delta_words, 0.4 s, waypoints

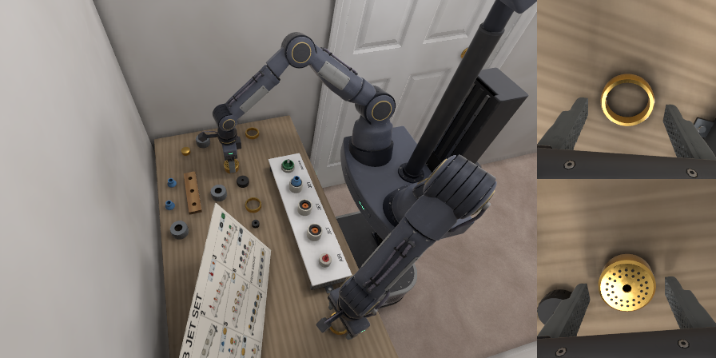R -141 953 814, 0 100 0, -21 0 98, 76. L 205 954 237, 0 100 0, -45 0 89, 76. Base. Camera 1812, 0 79 61, 100 0 0

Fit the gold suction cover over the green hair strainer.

R down 13 away 1 tipaway 0 close 40 L right 0 B500500500
